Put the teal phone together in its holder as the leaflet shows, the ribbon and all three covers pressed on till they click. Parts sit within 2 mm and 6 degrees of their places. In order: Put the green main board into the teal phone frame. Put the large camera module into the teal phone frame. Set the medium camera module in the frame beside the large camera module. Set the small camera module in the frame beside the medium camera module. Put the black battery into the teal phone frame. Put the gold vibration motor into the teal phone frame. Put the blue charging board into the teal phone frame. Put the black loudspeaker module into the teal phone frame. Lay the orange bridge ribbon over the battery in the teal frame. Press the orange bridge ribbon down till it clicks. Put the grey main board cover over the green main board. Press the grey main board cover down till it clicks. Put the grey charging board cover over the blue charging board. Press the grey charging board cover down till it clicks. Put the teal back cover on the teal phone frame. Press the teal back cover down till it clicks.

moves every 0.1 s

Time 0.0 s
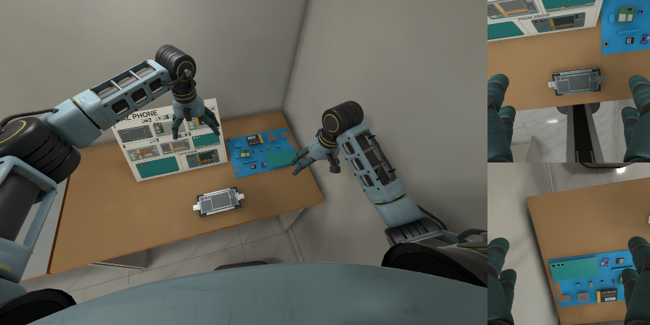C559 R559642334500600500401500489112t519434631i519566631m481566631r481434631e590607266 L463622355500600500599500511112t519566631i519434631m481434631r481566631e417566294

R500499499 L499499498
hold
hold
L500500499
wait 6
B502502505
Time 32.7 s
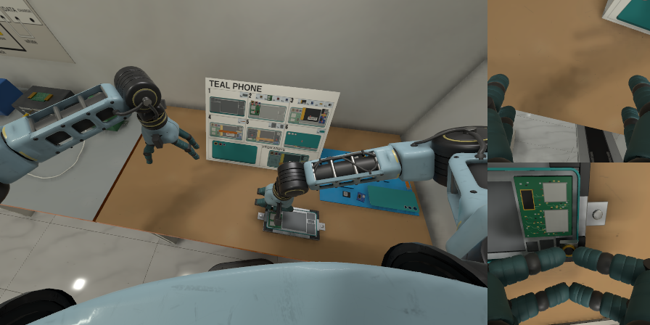C559 R525661308491599508402489517005t519490609i519511610m481506608r481494608e599573297 L450620331500600500599500511112t519566631i519434631m481434631r481566631e395566279

R501504500500501501500t500502499i500497498m500500499r500500499
Rm500501500r500500499
Rm500500499
Rm500499500r500501500
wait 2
R501500499500499501500
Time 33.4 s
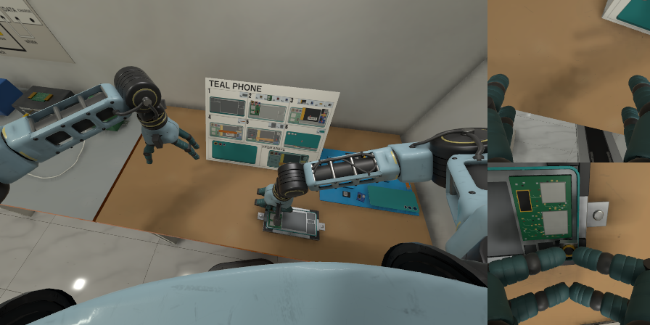C559 R525662308490599508402488518005t519490610i519511610m481507608r481493608e599573297 L450620331500600500599500511112t519566631i519434631m481434631r481566631e394566279

R503501500500499502500
hold
R503502501
R503502501
R503503501501500500500
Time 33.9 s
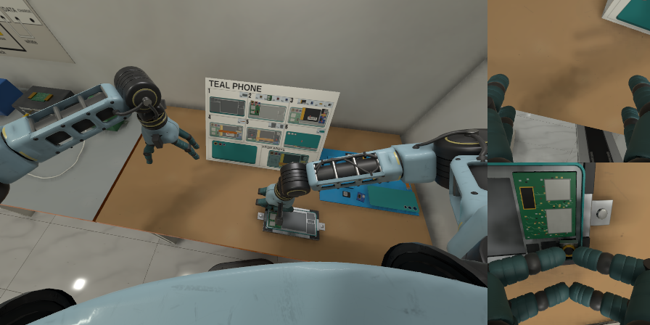C559 R526663308488599508402487517005t519490610i519511610m481507608r481493608e600573296 L450620331500600500599500511112t519566631i519434631m481434631r481566631e394566279

R502502500505500498500
R501501498509500497500e496502502
R500499498511500496500
R499499498510501496500
R499499498507501497500
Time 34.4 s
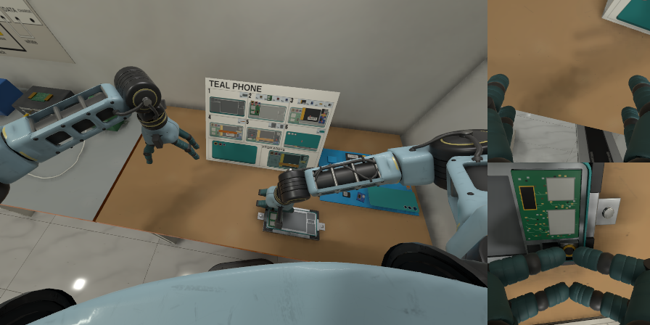C559 R526663309491598517402489516005t519490610i519511610m481507608r481493608e599574296 L450620331500600500599500511112t519566631i519434631m481434631r481566631e394566279

Rt500501499i500497498
Ri500499500m500499500r500500499
Rt500499500i500501500m500501500r500499500
Rt500497500i500504500m500504500r500497500
Rt500496500i500505500r500496500
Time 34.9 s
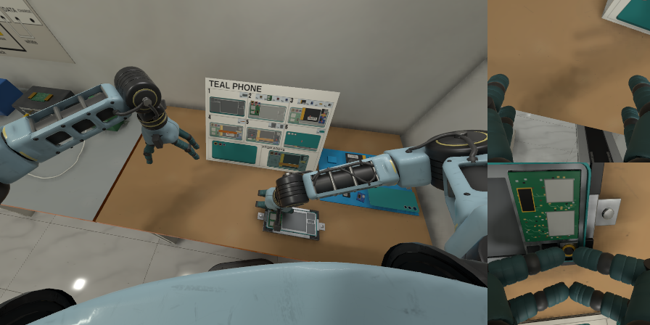C559 R526663308493598520402490517006t519489610i519511609m481508608r481492608e598575296 L450620331500600500599500511112t519566631i519434631m481434631r481566631e394566279

hold
Rm500502500
Ri500503501
R500499500
R500497500i500503502
R500495500
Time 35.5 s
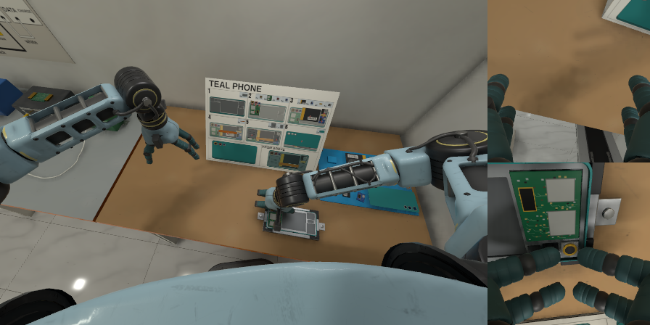C559 R526663309493598520402490517013t519486610i519515609m481511608r481489608e598575296 L450620332500600500599500511112t519566631i519434631m481434631r481566631e394566279

R500491499
R500488499i500499500m500501500r500498500
R501490499i500497500m500502501r500498501
Rt500501500i500497499
R500497499
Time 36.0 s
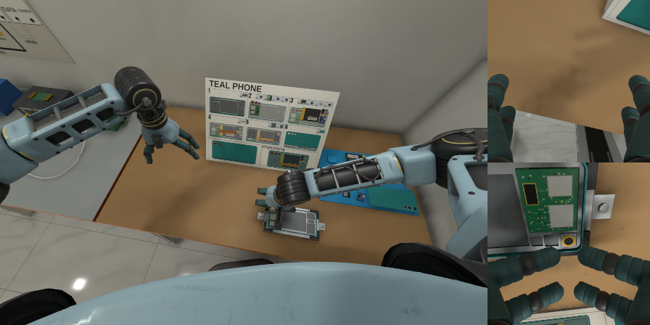C559 R526660309493598520402490517013t519486610i519515610m481513609r481487609e599573296 L450620331500600500599500511112t519566631i519434631m481434631r481566631e394566279

hold
hold
hold
R500497499t500498500i500502500m500502500r500497500
R502495499
R507490498m500502500
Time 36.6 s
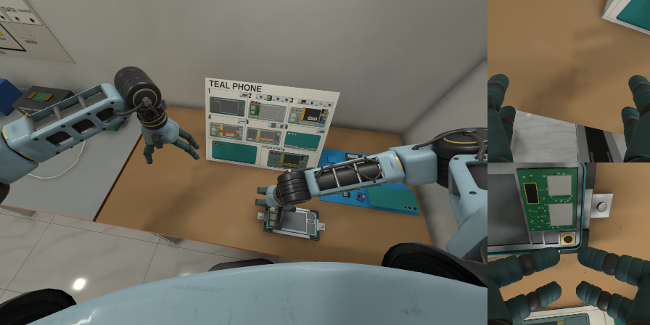C559 R526659308493598520402490517014t519485610i519515609m481515609r481485609e599573296 L450620331500600500599500511112t519566631i519434631m481434631r481566631e394566279

R516487497500499500500r500499500
R534484494501498501500
R553484493501497501500
R572487494501496501500
R584492497501495501500
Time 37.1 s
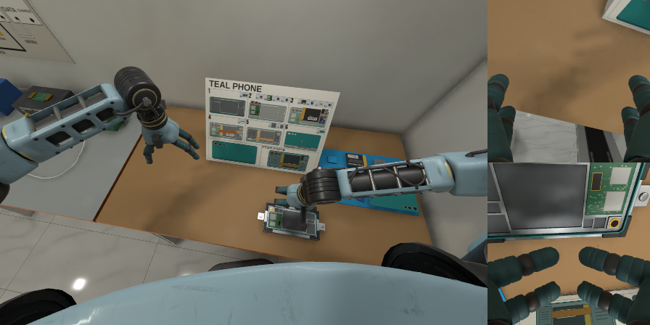C559 R543653307491597521402488513015t519485610i519516610m481515609r481484609e613566286 L450620331500600500599500511112t519566631i519434631m481434631r481566631e394566279

R589496504501495501500
R587498512501494501500
R581499523501494501500
R574499533501494501500
R564499544502494501500
